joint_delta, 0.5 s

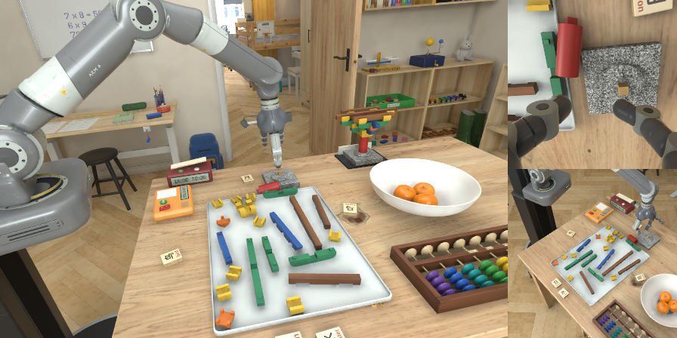R joints -3 48 7 76 -29 64 -69, 731 70 122, 5 -6 -100, 41 91 -4, 41, tips 0 -33 176, 30 125 157, 0 31 178, -30 124 157. Torso joints 713. Base. Camera 276 -743 552, 37 81 -45, 89 -44 -7

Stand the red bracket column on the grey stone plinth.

R474488456593494395631501t500500500i500499500m500500500r500500500 B500500500
